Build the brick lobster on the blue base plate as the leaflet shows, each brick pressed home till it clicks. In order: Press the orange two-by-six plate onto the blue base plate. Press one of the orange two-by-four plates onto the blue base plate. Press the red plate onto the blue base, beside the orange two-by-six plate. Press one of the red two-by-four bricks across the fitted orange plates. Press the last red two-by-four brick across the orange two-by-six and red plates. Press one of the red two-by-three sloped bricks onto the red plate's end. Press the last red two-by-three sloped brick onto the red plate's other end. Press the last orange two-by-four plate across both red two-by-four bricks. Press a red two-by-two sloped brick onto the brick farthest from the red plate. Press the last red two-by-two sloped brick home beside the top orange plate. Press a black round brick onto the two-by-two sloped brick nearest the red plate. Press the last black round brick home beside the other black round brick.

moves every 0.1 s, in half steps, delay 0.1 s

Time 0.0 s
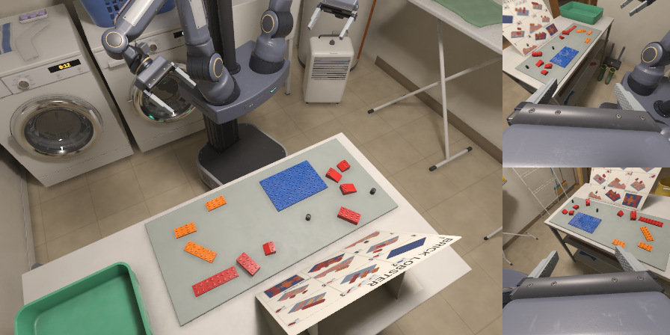C554 R447660432575556464454505411110e445599512 L560652502449552431421505562110e540603599

hold
R499494502 L500494500
R499482502e500484500 L500482500e500484500
R500468500e499466497 L499468502e500466500
R500456500e500458500 L499456502e499458502
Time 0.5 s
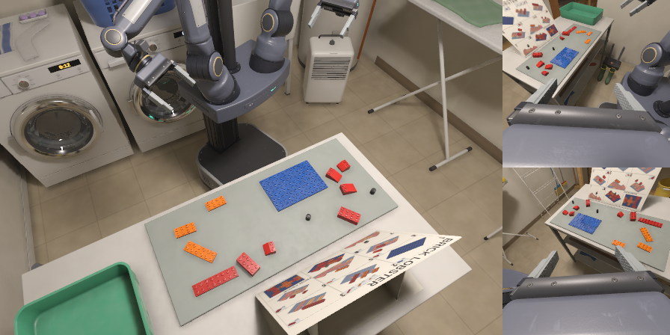C554 R447658432575556464454505411110e445597513 L560650501449552431421505562110e540602599

R499450502e501458503 L499448502e499458502
R499452502e501460503 L499452502e497460501
R500456500e500460500 L500458500e500460500
R500460500e500460500 L500460500e500460500
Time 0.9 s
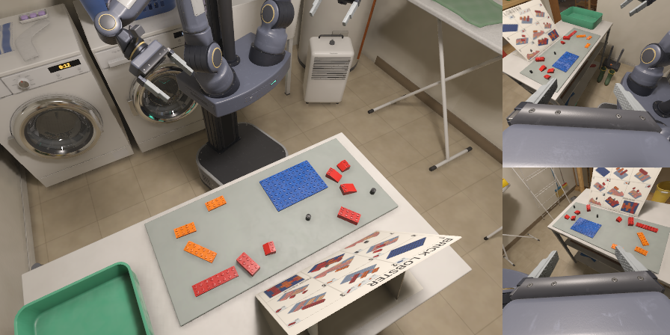C554 R447648432575556464454505411110e445588513 L560640502449552431421505562110e540593600

R500460500e498460499 L498460499e500460500
R497462501e498460499 L499462502e500460500
R497462501e499460497 L499464502e500460500
R500468500e500458496 L500468500e501458498
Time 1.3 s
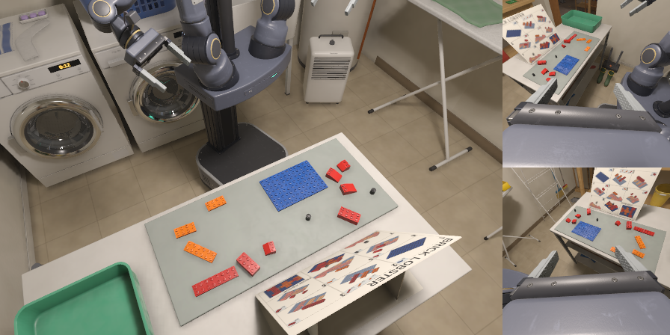C554 R447638432575556464454505411110e445579513 L560630502449552431421505562110e540584600

R500484500e500472496 L500484500e501472496
hold
hold
hold
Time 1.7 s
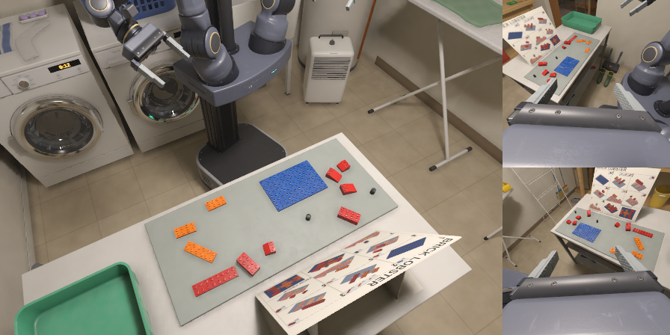C554 R447635432575556464454505411110e445573512 L560627502449552431421505562110e540578599

hold
hold
B502496498
B506488493
B511477486
